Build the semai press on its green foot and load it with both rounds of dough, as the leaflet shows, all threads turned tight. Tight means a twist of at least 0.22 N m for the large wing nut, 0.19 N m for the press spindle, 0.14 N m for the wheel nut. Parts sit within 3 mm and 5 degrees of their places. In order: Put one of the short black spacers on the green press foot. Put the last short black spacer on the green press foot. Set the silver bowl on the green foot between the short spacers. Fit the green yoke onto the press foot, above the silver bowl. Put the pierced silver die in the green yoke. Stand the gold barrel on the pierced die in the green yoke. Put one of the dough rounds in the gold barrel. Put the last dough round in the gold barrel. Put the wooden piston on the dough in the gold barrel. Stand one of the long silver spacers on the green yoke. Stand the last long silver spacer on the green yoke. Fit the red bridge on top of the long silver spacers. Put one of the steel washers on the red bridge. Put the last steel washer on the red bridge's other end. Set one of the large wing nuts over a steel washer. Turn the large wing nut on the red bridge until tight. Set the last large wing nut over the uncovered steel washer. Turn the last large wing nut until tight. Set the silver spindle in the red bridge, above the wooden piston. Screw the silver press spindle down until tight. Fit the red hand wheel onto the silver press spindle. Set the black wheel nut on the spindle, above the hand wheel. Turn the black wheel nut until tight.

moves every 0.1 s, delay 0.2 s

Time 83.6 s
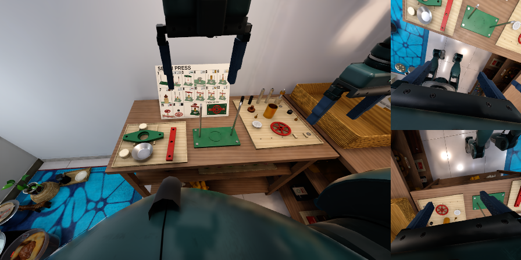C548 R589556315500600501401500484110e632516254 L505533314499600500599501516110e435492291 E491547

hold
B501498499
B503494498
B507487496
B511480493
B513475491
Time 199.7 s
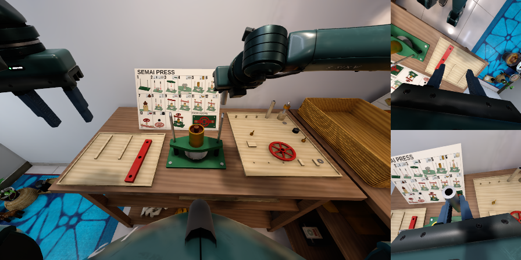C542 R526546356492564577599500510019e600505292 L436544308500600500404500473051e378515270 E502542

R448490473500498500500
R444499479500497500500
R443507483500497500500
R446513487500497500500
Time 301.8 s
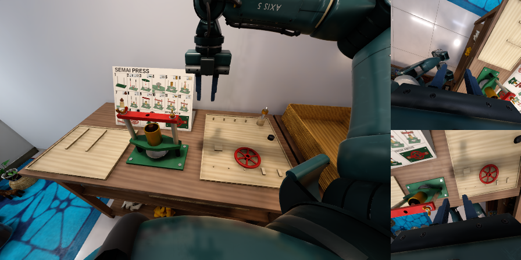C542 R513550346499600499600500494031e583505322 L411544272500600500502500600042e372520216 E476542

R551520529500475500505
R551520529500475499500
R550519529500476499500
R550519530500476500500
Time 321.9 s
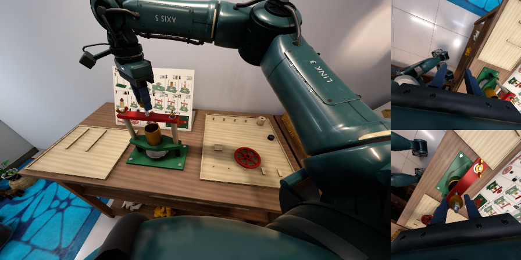C542 R462553341500600500424500565039e536508329 L411544272500600500502500600042e372520216 E476542

R499500500499442500500
R500500500500456500461
R500500500500478500500
hold
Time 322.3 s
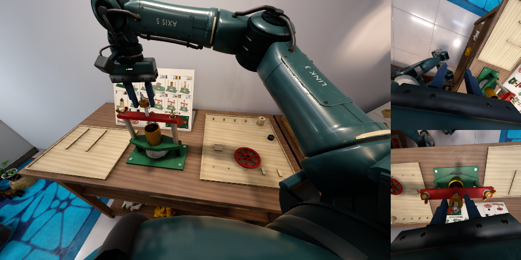C542 R462553342500600500401500485039e535511330 L411544272500600500502500600042e372520216 E476542

hold
hold
hold
R500500500500513500500
R500500500500536500500
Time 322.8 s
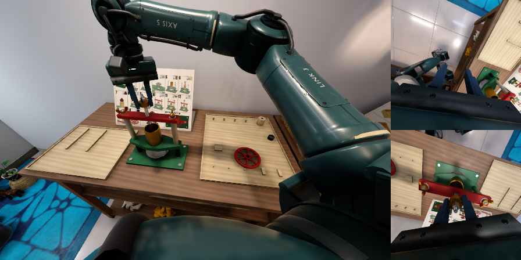C542 R462553342500600500406500466029e535512331 L411544272500600500502500600042e372520216 E476542

R500500500500552500500e500491496
R500500500501557500500
R500500500501557500500
R500500500501557500500
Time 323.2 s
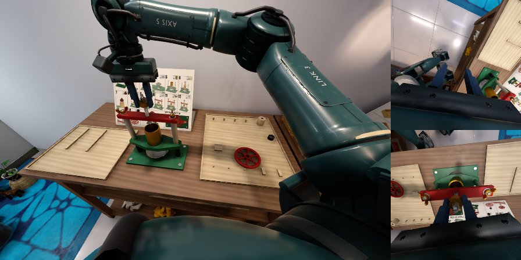C542 R462553342500600500401500511029e535510330 L411544272500600500502500600042e372520216 E476542

R500500500501557500500
R500500500501558500500e501489495
R500500500502557500500
R500500500502557500500
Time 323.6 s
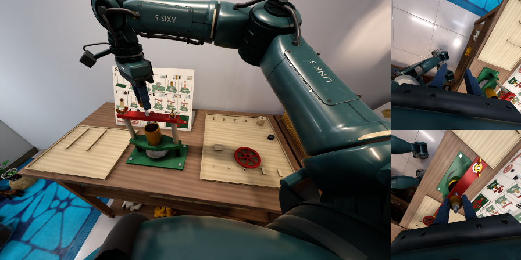C542 R462553341500600499443501582029e535507328 L411544272500600500502500600042e372520216 E476542

R500500500502557500500
R501500500502558500500e500488493
R501500500502557500500
R501500500502557500500
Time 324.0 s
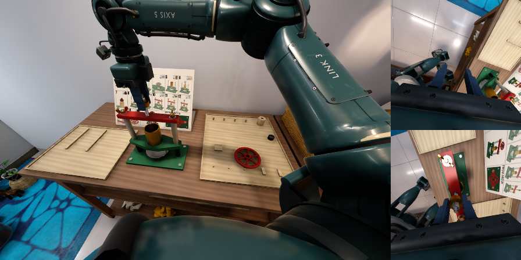C542 R462553341500600499524501597029e535503326 L411544272500600500502500600042e372520216 E476542

R501500500502557499500
R501500500501558499500e497487491
R501500500501558499500
R501500500501557499500
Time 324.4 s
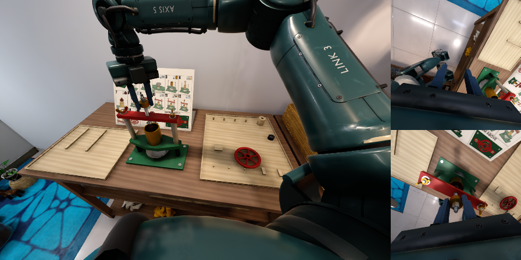C542 R462553341499600499589501546029e535498324 L411544272500600500502500600042e372520216 E476542

R501500500501557499500
R501500500501557499500
R501500500501558499500
R501500500501558499500e492486486
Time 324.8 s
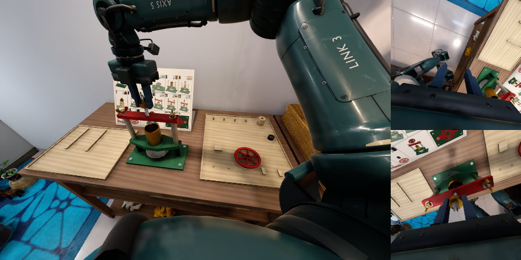C542 R462554341499600499593501463029e534493320 L411544272500600500502500600042e372520216 E476542

R501500500501558499500
R501500500501557499500
R501500501501545499500
R501500501501522499500
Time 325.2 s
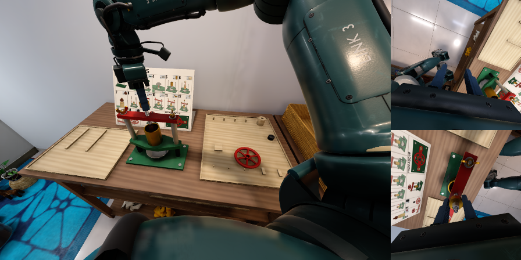C542 R462554341499600499542500409029e532488315 L411544272500600500502500600042e372520216 E476542

hold
hold
R501500501501500499510
hold
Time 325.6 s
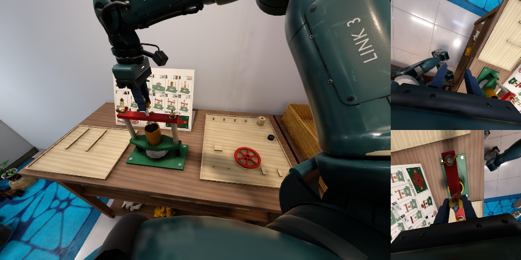C542 R462554341499600499492499400029e530486313 L411544272500600500502500600042e372520216 E476542

hold
hold
R500500499500495500500
R500500499500476500500
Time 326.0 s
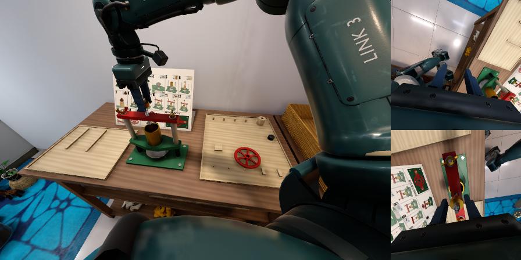C542 R462554342500600500492500400039e530486312 L411544272500600500502500600042e372520216 E476542

R500500500499455500500
R500500500499445500500
R500500500499443500500
R499500500499443500500
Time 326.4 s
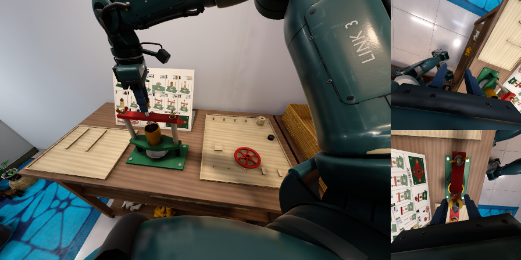C542 R462554341500600500526500403039e532488315 L411544272500600500502500600042e372520216 E476542

R499501500500442500500e503510509
R500501500500442500500
R500500500500443499500
R500500500499443499500
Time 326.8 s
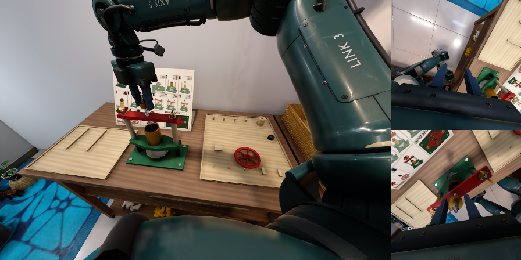C542 R462554341500600500590500457039e534493320 L411544272500600500502500600042e372520216 E476542

R500500500499443500500
R500500500499443500500
R500500500500443500500e501508506
R500500500500442500500
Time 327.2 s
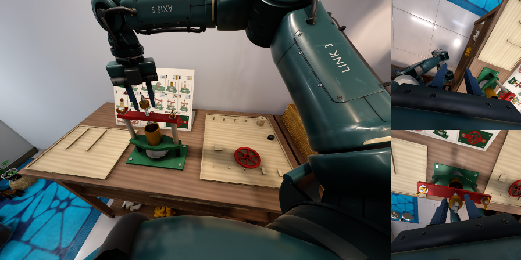C542 R462554341500600500596500529039e535498324 L411544272500600500502500600042e372520216 E476542

R500500500499442500500
R500501500499442499500
R499500500499443499500
R500500499500443500500e500506503
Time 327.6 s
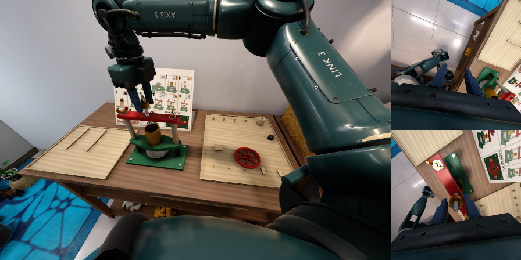C542 R462554342500600500530500595039e536503327 L411544272500600500502500600042e372520216 E476542

R500500500499443500500
R500500500499442500500
R499500500499443500500
R500500500500443499500
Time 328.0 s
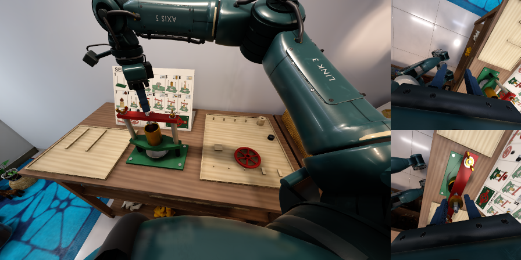C542 R462554342500600500448500585039e536506328 L411544272500600500502500600042e372520216 E476542

R500500500500443499500
R500501500499442500500e501504502
R500500500499446500461
R500500500500466500500
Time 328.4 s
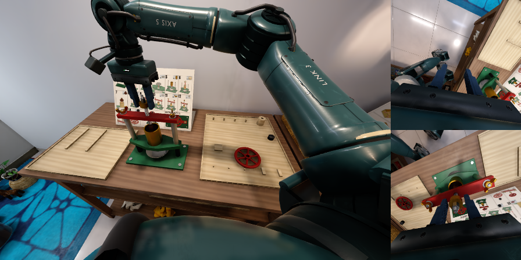C542 R462554342500600500401500517039e535510330 L411544272500600500502500600042e372520216 E476542

hold
R500500500500498500500
R500500500500504500500
R500500500500524500500
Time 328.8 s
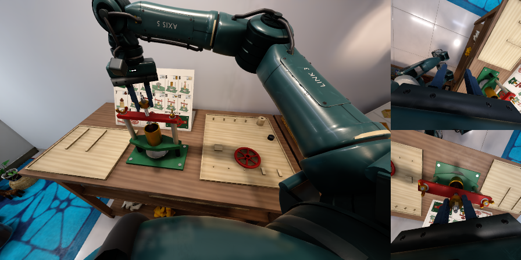C542 R462554342500600500406500466029e535511330 L411544272500600500502500600042e372520216 E476542

R500501500500545500500
R500501500501555500500
R500501500501558500500
R500501500501558500500
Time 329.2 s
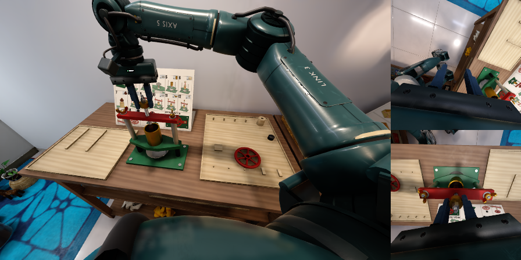C542 R462554342500600500401500489029e536511330 L411544272500600500502500600042e372520216 E476542

R500501500501558500500e501490496
R500501500501557500500
R500501500502557500500
R500501500502557500500
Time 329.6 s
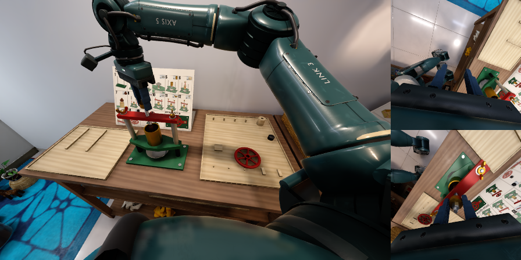C542 R462554341500600499434501575029e536508329 L411544272500600500502500600042e372520216 E476542

R500501500502558500500e500489494
R501501500502558500500
R501501500502557500500
R501501500502557500500
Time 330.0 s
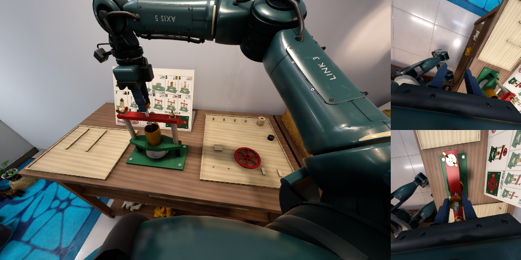C542 R462554341500600499514501599029e535504327 L411544272500600500502500600042e372520216 E476542

R501501500502558500500e498487492
R501501500501558499500
R501501500501557499500
R501501500501557499500
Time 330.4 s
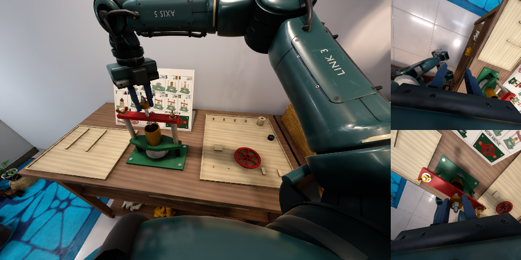C542 R462554341499600499584501555029e536499325 L411544272500600500502500600042e372520216 E476542

R501500500501558499500
R501500500501558499500e494486488
R501500500501559499500
R501500501500559499500
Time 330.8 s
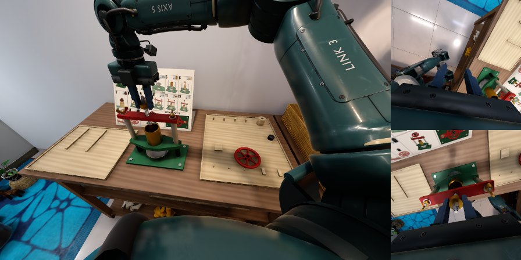C542 R462555341499600500597501474030e535495321 L411544272500600500502500600042e372520216 E476542

R501500501500559500500
R501500500501560500500
R500499500501555500500
R499499500501535500500
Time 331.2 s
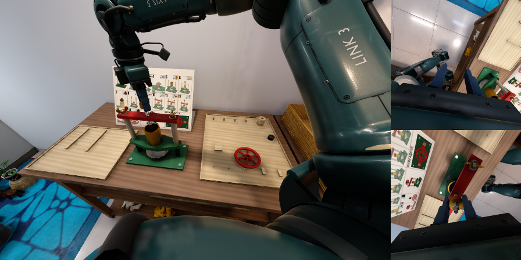C542 R462555342499600500544500410030e533490317 L411544272500600500502500600042e372520216 E476542

hold
R500499501500503501500
hold
hold
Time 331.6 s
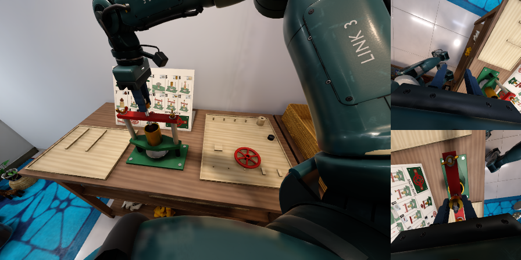C542 R462555341500600500494500400029e530487313 L411544272500600500502500600042e372520216 E476542

R500499501500501500512
hold
R500500499500501500500
R500501499
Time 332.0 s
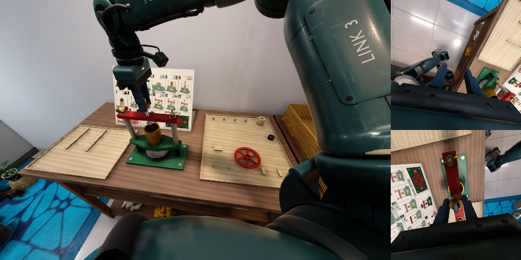C542 R462554342500600500493500400034e531487314 L411544272500600500502500600042e372520216 E476542

hold
hold
R500490500
R502480501
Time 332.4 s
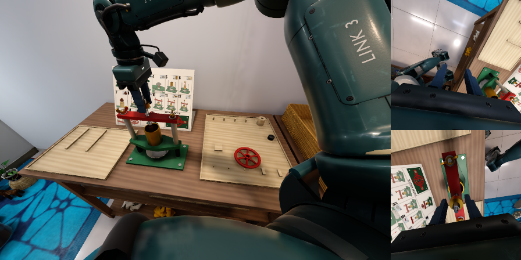C542 R462555342500600500492500400041e531487313 L411544272500600500502500600042e372520216 E476542

R509476504500496500500
R521480509500492500503
R537492516500487500500
R549506521500483500500
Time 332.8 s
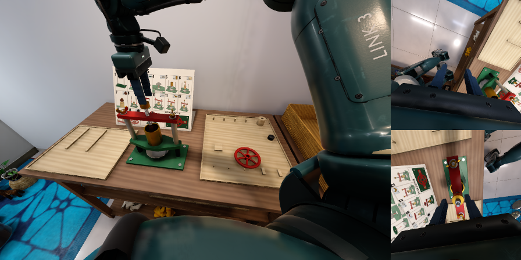C542 R465547343500600500496500400041e533485313 L411544272500600500502500600042e372520216 E476542

R555516520499480500500
R556521516499479499500e555518517
R555525508500479499500e559528518
R554530501500479500503e558529512
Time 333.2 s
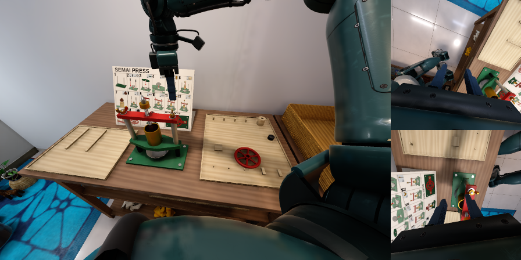C542 R486550351499600500522500403044e550486317 L411544272500600500502500600042e372520216 E476542

R551534493499479500500e556531506
R549536488499480499500e552532501
R548537487500480499500e550534496
R548537486500480500503e550538492
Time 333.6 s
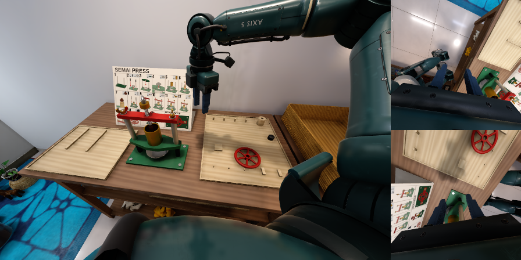C542 R509563350499600500552500414047e575498322 L411544272500600500502500600042e372520216 E476542

R547537486499481500500e547538487
R547537486499481500500e544541482
R547537486500480499500e543542476
R547536486500480500503e540542470
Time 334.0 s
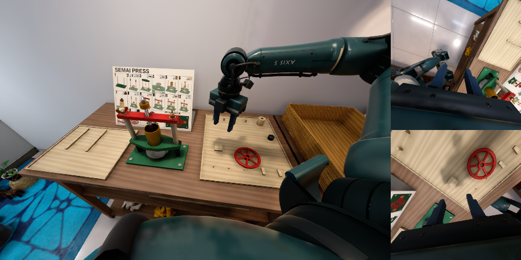C542 R530579344499600500574500433050e597514318 L411544272500600500502500600042e372520216 E476542

R544533487499482500500e535536467
R538528489499485499500
R527521492500488499500
R518514495500492500500
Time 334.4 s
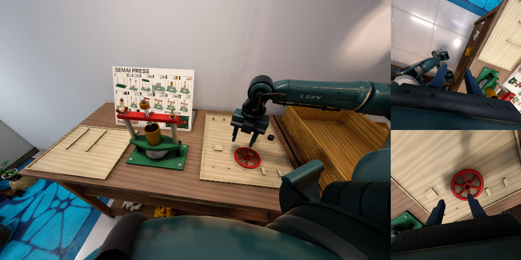C542 R549594339499600500590500456053e614532306 L411544272500600500502500600042e372520216 E476542

R509508498500496500500
hold
R500500500
hold
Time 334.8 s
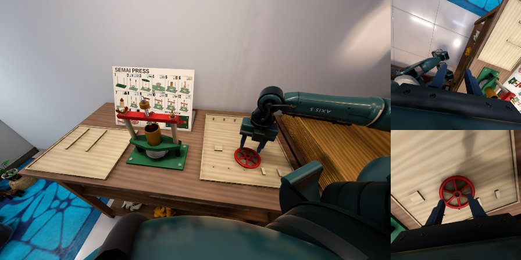C542 R556600337500600500594500466053e620538298 L411544272500600500502500600042e372520216 E476542

hold
R500509498500500500489
R500519496500500500485
R500522496
R500520498
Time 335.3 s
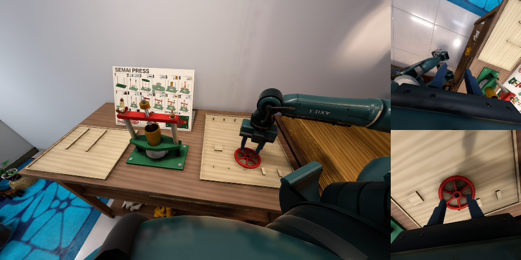C542 R556602336500600500594500466042e620538298 L411544272500600500502500600042e372520216 E476542

R500516499
R500511500
hold
hold
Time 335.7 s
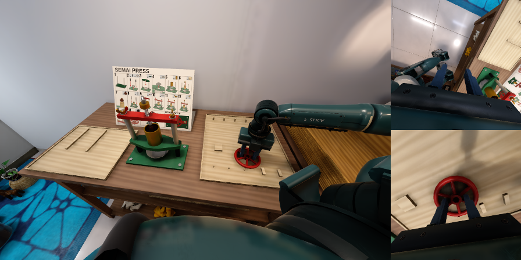C542 R556610335500600500594500466038e619538299 L411544272500600500502500600042e372520216 E476542

hold
R500502501
R500500501500500500462
hold
hold
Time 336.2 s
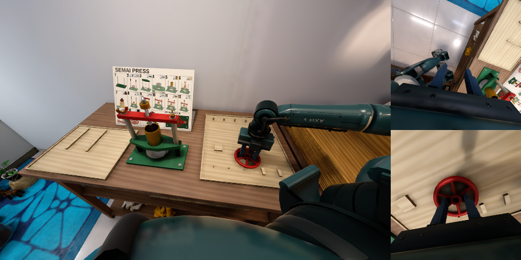C542 R556610336500600500594500466036e619538299 L411544272500600500502500600042e372520216 E476542

hold
hold
hold
R500491500
R499481500
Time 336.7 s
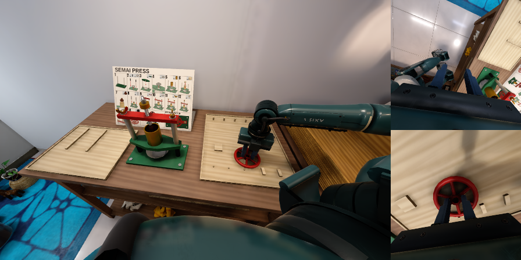C542 R556610336500600500594500466026e619538299 L411544272500600500502500600042e372520216 E476542

R491471500500498500500
R481464500500495500500
R468458501500492500500
R459456501500490500500
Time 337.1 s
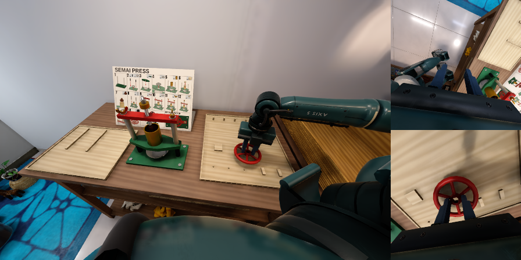C542 R553601335500600500595500468026e619538299 L411544272500600500502500600042e372520216 E476542

R455455501500489500500
R454455501500489500500
R454454501500489500500
R455454501500489500500
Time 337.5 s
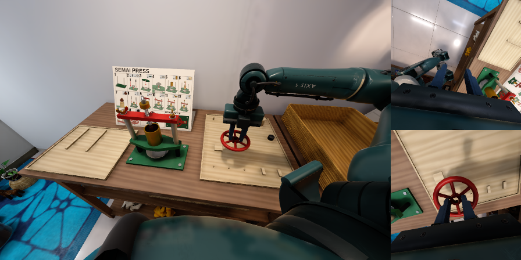C542 R536582336500600500598500482026e609528311 L411544272500600500502500600042e372520216 E476542

R455455501500489500500
R455455501500489500500
R454454501500489501500
R454455501500489501500
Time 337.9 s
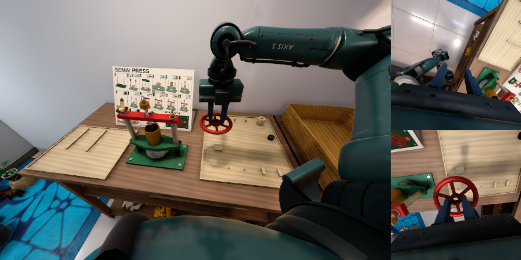C542 R516562336501600500600499499026e592515322 L411544272500600500502500600042e372520216 E476542

R453456501500489500500
R450459501501489500500
R445470501501488500500e444481499
R441483501500488500500e441487497
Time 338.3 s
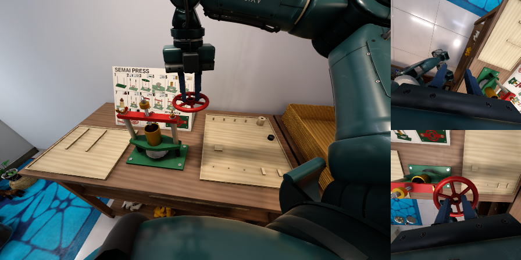C542 R498545336500600499599500514026e571504326 L411544272500600500502500600042e372520216 E476542

R442497501500489501500
R447505501500491501500
R462507501501494501500
R476505501501496500500
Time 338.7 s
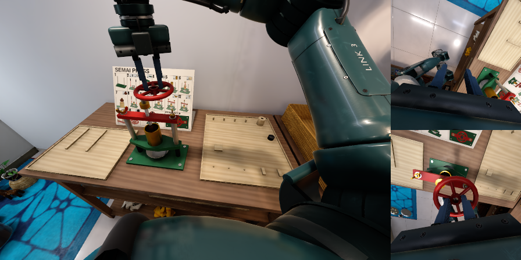C542 R471537336500600499594500533026e546498326 L411544272500600500502500600042e372520216 E476542

R488503501
R495502501500499500500
hold
hold
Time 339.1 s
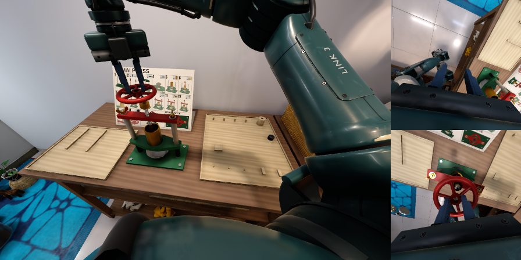C542 R462538336501600500593499538026e534499324 L411544272500600500502500600042e372520216 E476542

hold
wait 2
R501500508
R502501515
R502504513500501500500
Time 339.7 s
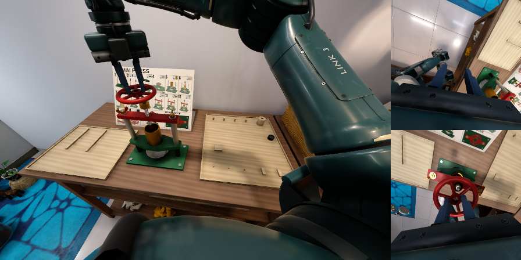C542 R461539337500600500592500538026e533500324 L411544272500600500502500600042e372520216 E476542

R501505506
R500506500
R501508498
R501512498
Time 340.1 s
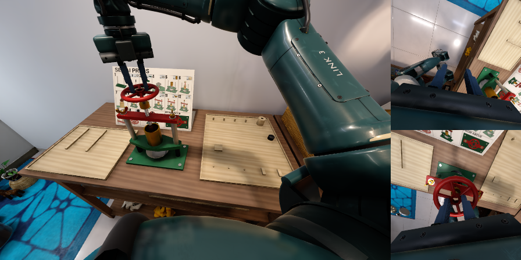C542 R462541341500600500593500537026e533501325 L411544272500600500502500600042e372520216 E476542

R500515499
R500514500
R500516500
hold
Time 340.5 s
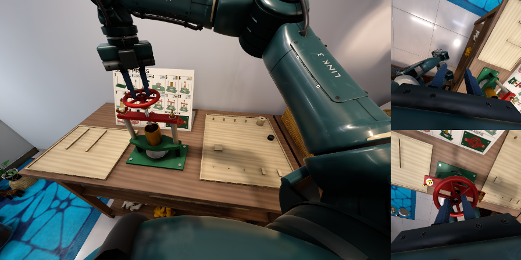C542 R462544341500600501593500537026e534503326 L411544273500600500502500600042e372520216 E476542

R500517501
hold
hold
R500510501
R500504501
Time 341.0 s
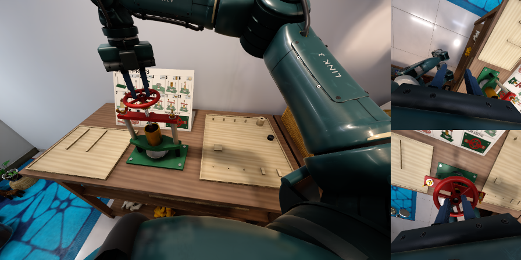C542 R462544341499600502593500537026e535503327 L411544273500600500502500600042e372520217 E476542

R500497500
R500491500
R499484499
R499484496
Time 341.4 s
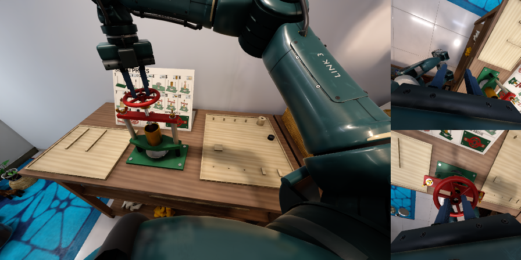C542 R462543341500600500593500537026e534503326 L411544272500600500502500600042e372520216 E476542

R498491491
R497497487500499500500
R498500491
hold
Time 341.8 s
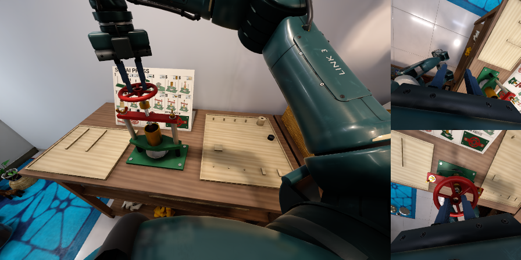C542 R462539338500600500593500538026e533500325 L411544272500600500502500600042e372520216 E476542

R500500500
hold
hold
R502501508
R504503515
